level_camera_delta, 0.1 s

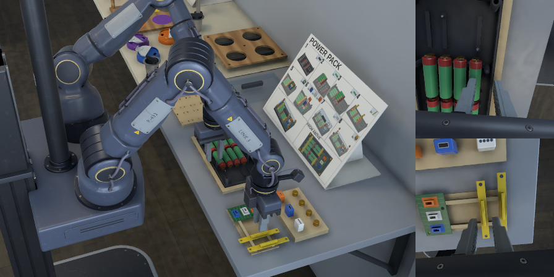R 154 1102 1033, 0 100 0, 35 0 -94, 22. L 39 1133 1332, 1 100 0, -93 1 -36, 25. Base. Camera 1169, 1 63 78, 100 -2 0

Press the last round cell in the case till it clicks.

R500500500 L499506500500500500500 B500500500
